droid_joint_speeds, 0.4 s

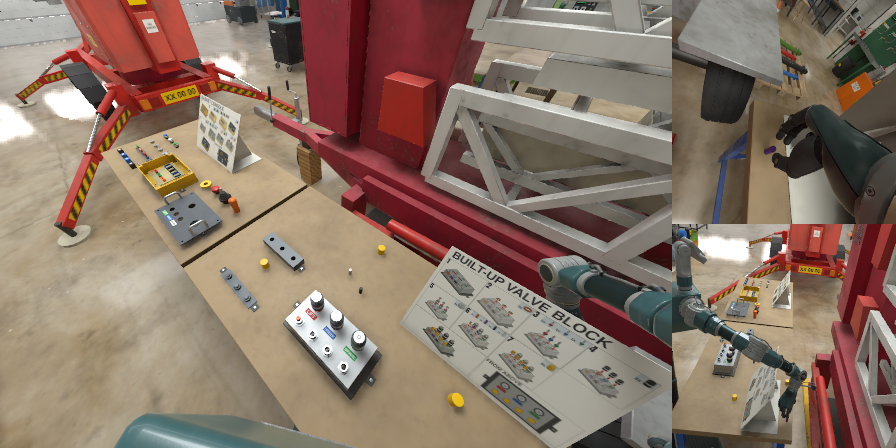R joints 74 57 -118 59 86 -82 154, 420 -544 58, 1 0 -100, -85 -53 -1, 21, tips 15 29 124, 24 65 125, 6 64 125, -10 40 66, -21 39 59. Torso joints 872. Base. Camera 130 9 740, 64 13 -76, 19 -98 0

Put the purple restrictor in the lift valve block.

[-0.05, -0.04, 0.01, -0.07, 0.01, 0.03, -0.02, 0.78, 0.000, 0.000, 0.000, 0.000, 0.000, 0.000, 0.000, 0.000, 0.000, 0.000, 0.000, 0.000, 0.000, 0.000, 0.000, 0.000, 0.000, 0.000, 0.000]
